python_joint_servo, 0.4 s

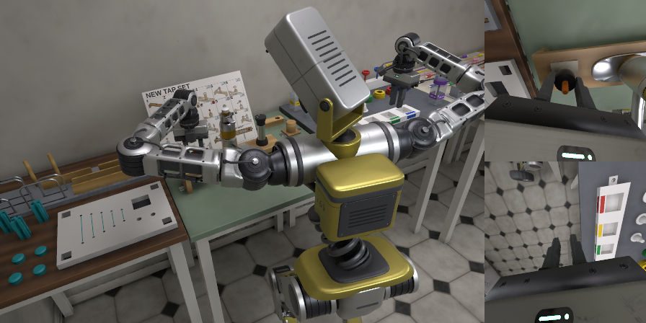R joints 127 77 -103 107 -75 110 105, 361 -380 981, 0 0 -100, 96 29 0, 20. L joints 126 74 -117 111 101 -94 -153, 381 358 904, 0 0 -100, -13 -99 0, 37. Torso joints 285. Base. Camera -628 356 1535, 82 -13 -56, -21 -97 -8
right.servo_j([2.219, 1.341, -1.794, 1.872, -1.303, 1.913, 1.837])
right.gripper.move(0.020)
left.servo_j([2.191, 1.298, -2.033, 1.933, 1.767, -1.647, -2.671])
left.gripper.move(0.037)
torso.move(0.285)
base.move(0.000, 0.000, 0.000)

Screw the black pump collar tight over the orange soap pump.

right.servo_j([2.220, 1.340, -1.793, 1.870, -1.302, 1.915, 1.837])
left.servo_j([2.189, 1.296, -2.033, 1.930, 1.769, -1.645, -1.899])
left.gripper.move(0.052)
torso.move(0.284)
